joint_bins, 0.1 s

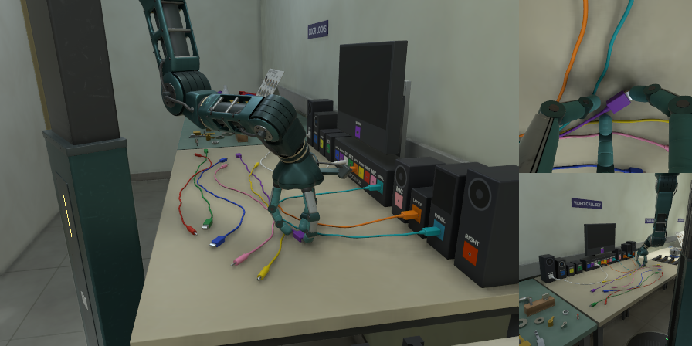R joints 84 8 83 38 -93 85, 183 -339 866, -2 -4 -100, -98 -20 3, 37, tips 0 -16 152, 37 22 151, -18 11 153. Torso joints 824. Base. Camera -306 -849 1210, 58 75 -30, 79 -62 -3

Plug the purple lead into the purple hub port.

128 128 128 128 128 128 66 128 128 128 128 128 128 131 127 127 128 128 128 128
